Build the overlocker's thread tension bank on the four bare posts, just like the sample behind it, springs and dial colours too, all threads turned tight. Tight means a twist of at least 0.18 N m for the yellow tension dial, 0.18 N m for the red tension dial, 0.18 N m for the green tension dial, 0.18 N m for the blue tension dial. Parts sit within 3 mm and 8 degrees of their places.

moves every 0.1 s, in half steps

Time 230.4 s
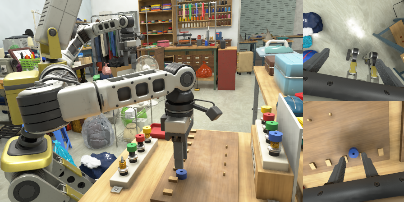C516 R514580390500600500470500405037e448531362 L468542565500600500539500408110e404499596

R500516500
R500530500
R500532500
R500526500
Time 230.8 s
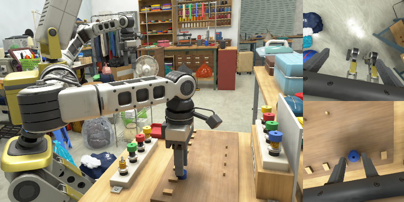C516 R515585390500600500470500405037e448531362 L468542565500600500539500408110e404499596

R500518500
R500510500
hold
hold
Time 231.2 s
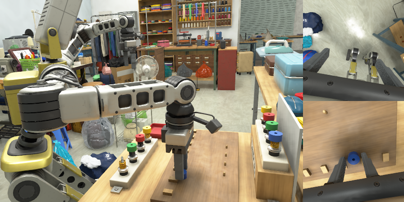C516 R514588390500600500470500405037e448531362 L468542565500600500539500408110e404499596

R500500500500500500462
hold
hold
hold
R500496500
